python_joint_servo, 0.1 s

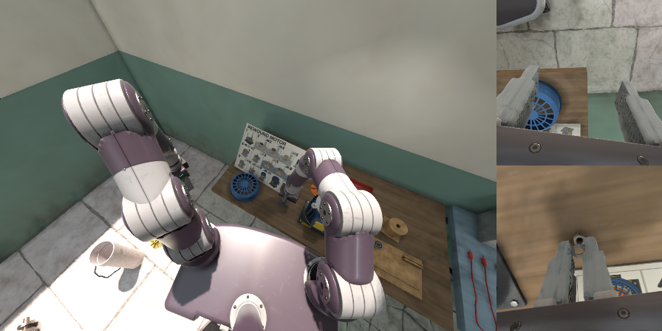R joints -17 54 39 77 0 11 32, 417 -82 43, 0 0 -100, 27 96 0, 14. L joints 43 6 25 122 1 26 -71, 270 379 297, 1 0 -100, 47 88 0, 80. Torso joints 849. Base. Camera 12 21 914, 55 16 -82, 27 -96 0
right.servo_j([-0.289, 0.937, 0.673, 1.335, -0.003, 0.198, 0.563])
right.gripper.move(0.014)
left.servo_j([0.743, 0.100, 0.442, 2.137, 0.015, 0.455, -1.247])
left.gripper.move(0.080)
torso.move(0.849)
base.move(0.000, 0.000, 0.000)

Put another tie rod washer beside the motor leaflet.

right.servo_j([-0.290, 1.000, 0.672, 1.290, -0.007, 0.174, 0.588])
right.gripper.move(0.007)
left.servo_j([0.743, 0.101, 0.442, 2.137, 0.014, 0.456, -1.247])
